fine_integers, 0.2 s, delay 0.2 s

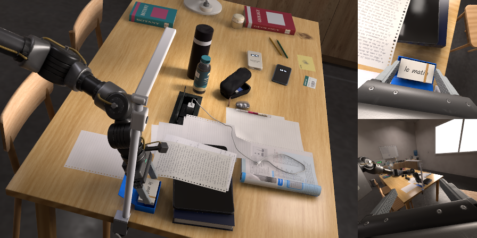R 504 -55 483, -7 100 -7, 99 8 11, 110. L 465 723 51, 29 33 -90, 74 -67 0, 89. Camera 1160 182 1072, -58 50 -64, 55 82 15
50392,-5547,48285,-11485,-13725,-12004,11000,46475,72346,5080,-26442,-11766,-6053,8906

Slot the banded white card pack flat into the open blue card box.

50380,-5552,48287,-11482,-13721,-12008,11000,46497,72381,4157,-26432,-11770,-6059,8300
